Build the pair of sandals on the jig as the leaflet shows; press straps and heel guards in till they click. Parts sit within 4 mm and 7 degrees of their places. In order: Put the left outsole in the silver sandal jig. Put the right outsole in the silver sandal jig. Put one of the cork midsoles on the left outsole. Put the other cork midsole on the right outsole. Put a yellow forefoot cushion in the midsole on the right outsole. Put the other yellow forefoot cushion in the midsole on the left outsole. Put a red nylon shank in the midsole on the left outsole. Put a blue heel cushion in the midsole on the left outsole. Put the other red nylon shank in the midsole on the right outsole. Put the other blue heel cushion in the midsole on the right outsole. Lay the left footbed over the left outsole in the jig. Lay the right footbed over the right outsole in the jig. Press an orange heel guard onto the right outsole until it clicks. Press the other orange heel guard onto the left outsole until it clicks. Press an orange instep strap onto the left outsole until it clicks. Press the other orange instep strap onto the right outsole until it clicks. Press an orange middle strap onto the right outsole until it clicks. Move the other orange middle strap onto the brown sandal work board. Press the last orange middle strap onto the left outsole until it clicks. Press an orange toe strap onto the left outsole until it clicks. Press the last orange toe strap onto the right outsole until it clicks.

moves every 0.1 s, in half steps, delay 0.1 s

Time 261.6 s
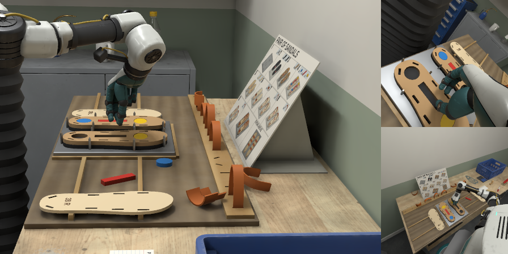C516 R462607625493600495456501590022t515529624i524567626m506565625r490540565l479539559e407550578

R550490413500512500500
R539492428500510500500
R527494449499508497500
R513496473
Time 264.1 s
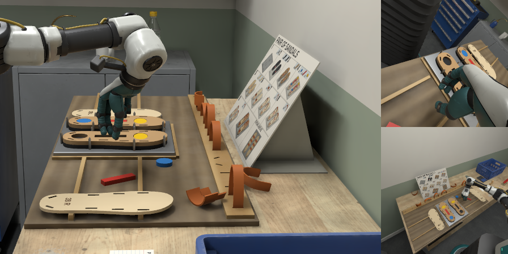C516 R460605593495600494443502582024t515527625i524567626m506567626r490540566l479539559e404551555

B465483526
B470485522
B476488518
B481491514
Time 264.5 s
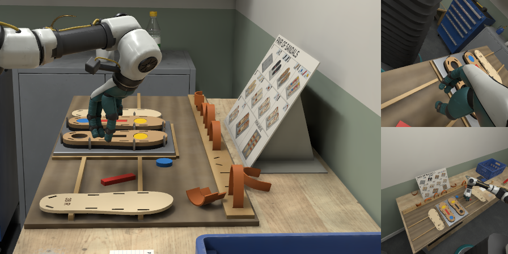C516 R456605589495600494437502578024t515527625i524567626m506567626r490540566l479539559e404550547

B487494510
B493497505
hold
hold
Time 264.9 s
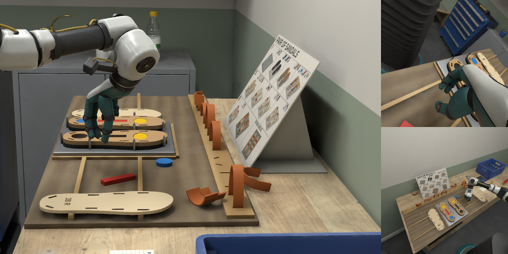C516 R455605588495600494435502576024t515527625i524567626m506567626r490540566l479539559e404551544

hold
hold
hold
hold
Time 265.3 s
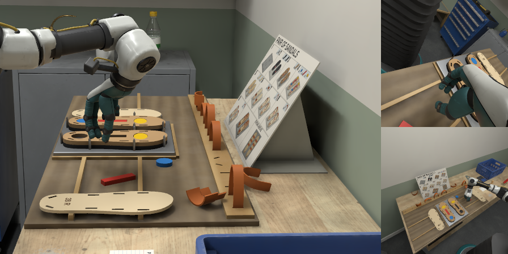C516 R455605588495600494435502576024t515527625i524567626m506567626r490540566l479539559e404550544

hold
hold
R510504483501504498500
R524512463504508495500
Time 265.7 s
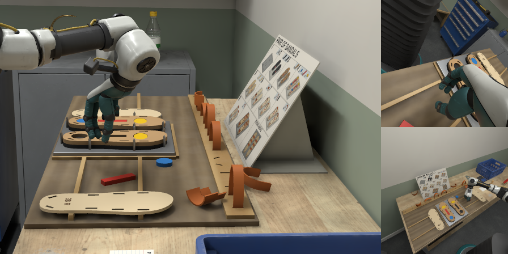C516 R455605588495600494435502576024t515527625i524567626m506567626r490540566l479539559e404551544

R538520443507512495500
R544522435508514493500
R538520443505514494500
R529514458503510495500
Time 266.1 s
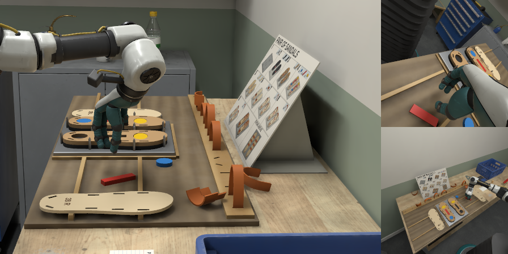C516 R462609579498600498440500580024t515527625i524567626m506567626r490540566l479539559e404550544

R514506480
R503500493501502498500
hold
hold
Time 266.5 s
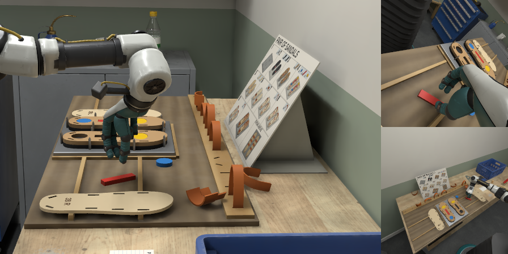C516 R467611573500600500444500583024t515527625i524567626m506567626r490540566l479539559e405552547

hold
hold
hold
R493494501
hold
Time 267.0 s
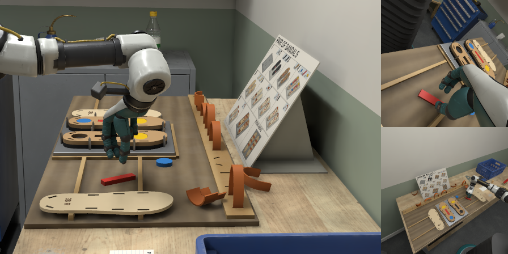C516 R467611573500600500445500583024t515527625i524567626m506567626r490540566l479539559e405551546

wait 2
R496496503
hold
R496508503
R498528504
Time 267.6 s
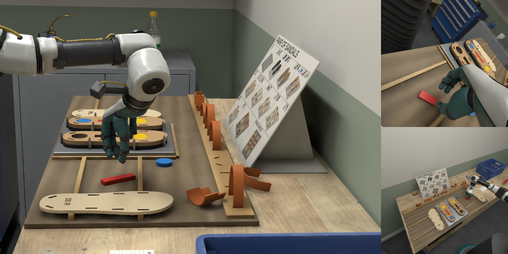C516 R466611573500600500445500583024t515527625i524567626m506567626r490540566l479539559e405551546

R498546504
R498550504
R496540503
R495530502
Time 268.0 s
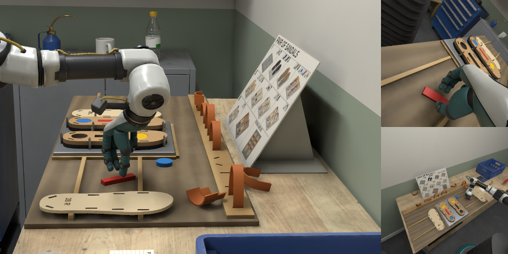C516 R467620573500600500445500583024t515527625i524567626m506567626r490540566l479539559e405556550

R495520502
hold
hold
hold
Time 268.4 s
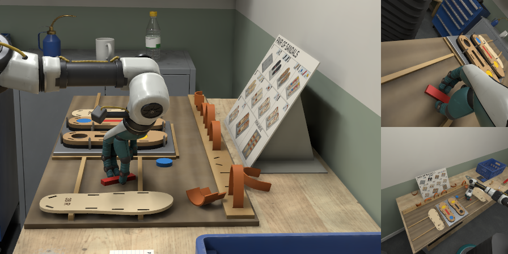C516 R466623573500600500445500583024t515527625i524567626m506567626r490540566l479539559e406559553

Rt500506500i500494500m500494500
hold
Ri500493500m500494500
Rt500506500i500491499m500494500
Rt499500500i500491499m500499499
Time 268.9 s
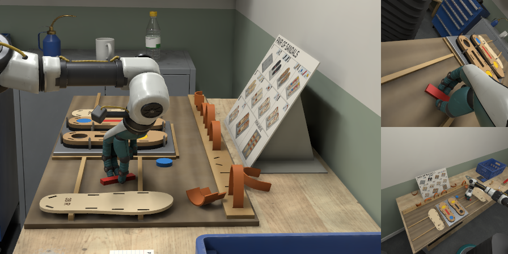C516 R466623574500600500445500583017t516532625i524565627m506562626r490540566l479539559e406559553

Ri499490499
Rt500506498i499495498m500495498
Rt501513496i498494497m500493498r500500498l500500499
Rt502519494i498491496m500491497r500500497l500500497
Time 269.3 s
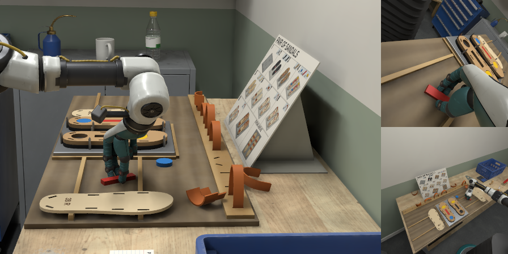C516 R466623574500600501445499583015t515531625i525561627m506561625r490540566l479539559e406559554

Rl501500497
Rm499491497r500500497
Ri498491497r500500497l501501498
Rl500500498
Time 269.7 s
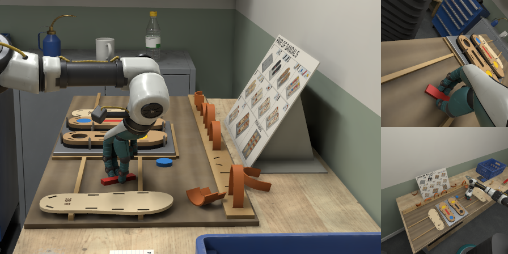C516 R467623574500600500444500583013t515532625i524561626m507560626r490540562l479539556e406559553

Rr500500497l500500498
Rl500500498
R496496500r500501497l500501498
R497480501
R497460507l500501498
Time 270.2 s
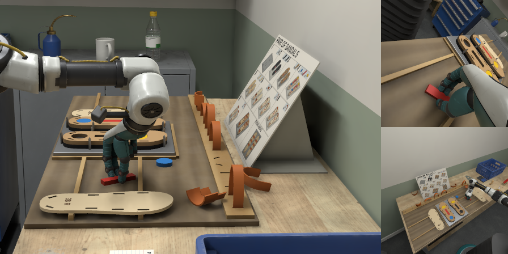C516 R466623574500600500444500583013t515532625i524561626m506560626r490541558l479540553e406559553

R493446534498508499500r499501498
R484446561498518499500
R478454592500526500500
R476460606502530501500r500502499l500501499
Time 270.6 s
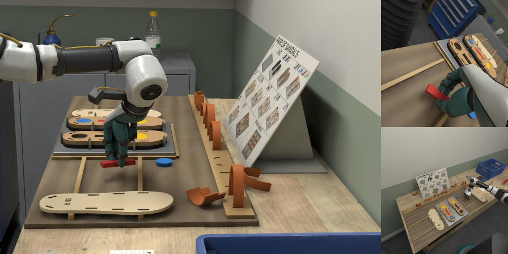C516 R465615581500600499450501587013t515532625i524561626m506560626r490542556l478541551e404554547

R476468615502532501500
R478474616502534501500
R478480616500534500500
R479484618501534498500
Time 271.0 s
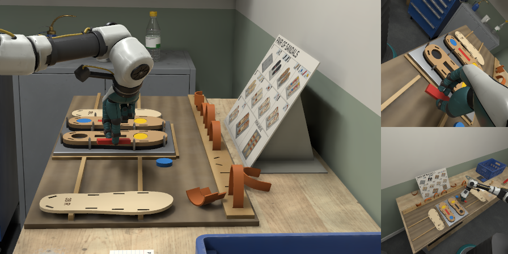C516 R461609602500600499470501595013t515532625i524561626m506560626r490543556l478542551e402552543

R479492614501532498500
R479500603503528499500
R484512575502522501500
R491520547500512500500
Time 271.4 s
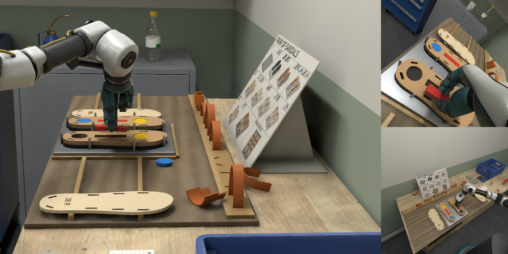C516 R457609622500600500489500599013t515532625i524561626m506560626r490543556l478542551e400564550

R495516520500506500500
R497506507
hold
hold
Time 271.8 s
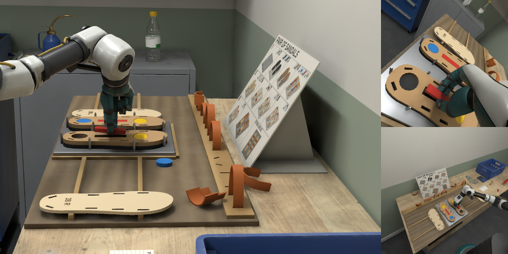C516 R456612626499600500493500600013t515532625i524561626m506560626r490543556l478542551e398570555

hold
hold
R500498500
hold
hold
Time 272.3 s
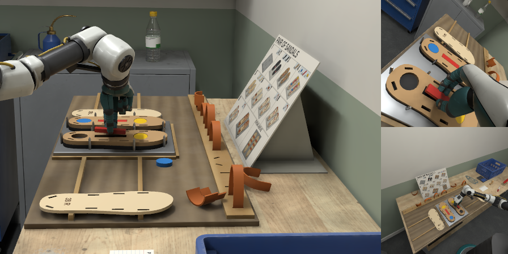C516 R456612626499600500493500600013t515532625i524561626m506560626r490543556l478542551e398570555

hold
R496500503500496500500
R496502503500492500500
R496508503500492500500
R498512504t501513496i500494498m500493497
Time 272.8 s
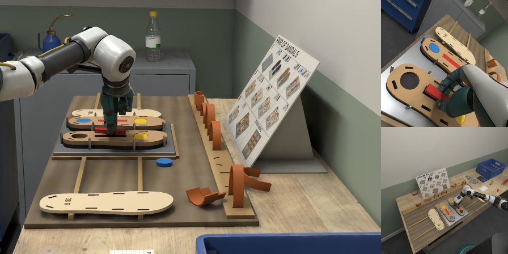C516 R456612626499600500491500600013t515532625i524561626m506560626r490543556l478542551e398571556

R496510503498498499500t500504499i500498499m500498499
R497502501t500499500i500501500m500501500
R498498499t500497500i499504500m500504500
Rt500496500i500505500m500506500
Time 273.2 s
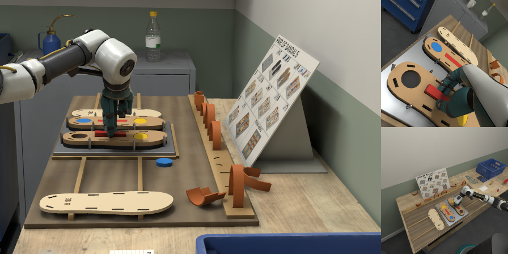C516 R456614627500600499489501599015t515531625i524561626m506560626r490543556l478542551e398572557

Rt500495500i500506500m500508500r500498504l500498504
Ri500505500l500499503
Rt500497500i500504500m500505500r500498507l501498506
Rt500498499m500502500r500500504l500500503
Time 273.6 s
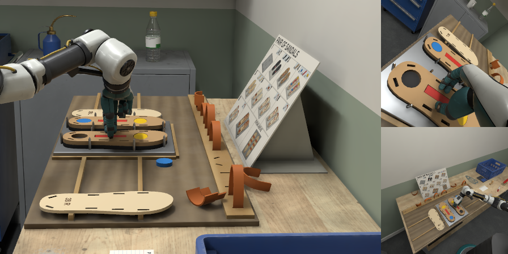C516 R456614626500600499489501599026t515526625i524567626m506567625r490541559l478541553e398572557

Rr500500503l500500503
Rt500501500i500500499r500500502l500500502
Rt500502501m500499500r500500502
Rt500502500i500499500r500500502
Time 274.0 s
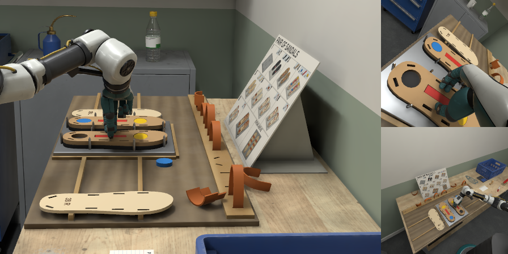C516 R456614626500600499489501599029t515525624i524568625m506569625r490541563l478540558e398572557

Rt500502500i500498501m500498500r500500502l501500501
R502490505t500506498i500499500m500498499r500499501l501499501
R507476514t501511497i499497499m500495498r500500498l501500499
R517474526t500499500i500499500m500499500r500499501l500499501
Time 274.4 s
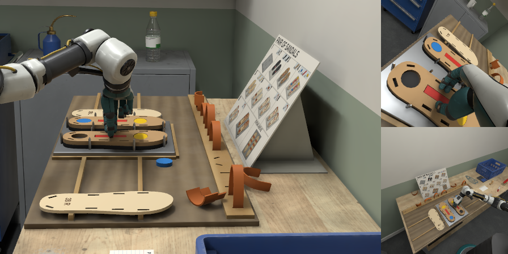C516 R457614627500600499489501599022t515529624i524567625m506567625r490540565l479539559e398572557

R523492535r500500501
R521506535
R511506523
hold
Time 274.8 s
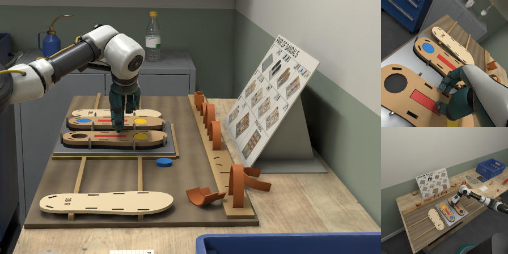C516 R461613633499600499489501599024t515528624i524566625m506566625r490540566l478539560e400576567

hold
hold
hold
R496500500
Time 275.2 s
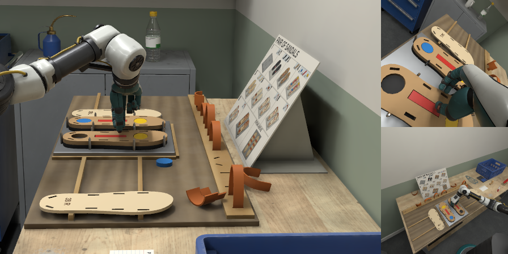C516 R461613633500600499489501599024t515527624i524566625m506566625r490540566l478539560e400576569

R496504500
R496506500
R497504501
R498502499
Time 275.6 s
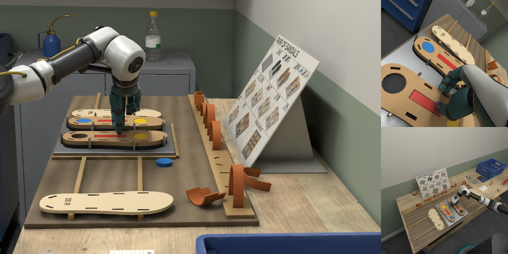C516 R461614633500600499489501599024t515527624i524566625m506566625r490540566l478539560e400576569

hold
R498500499
hold
R498500499
hold
R498494499
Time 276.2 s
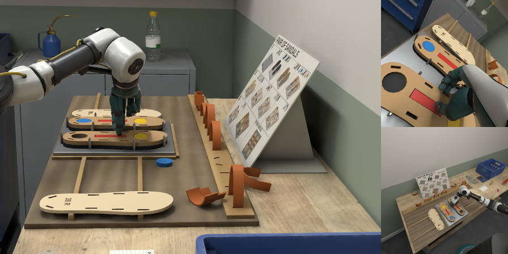C516 R461614633500600499489501599024t515527624i524566625m506566625r490540566l478539560e399577569

R497486501m500501501
R497476501
R499470502
R497476501
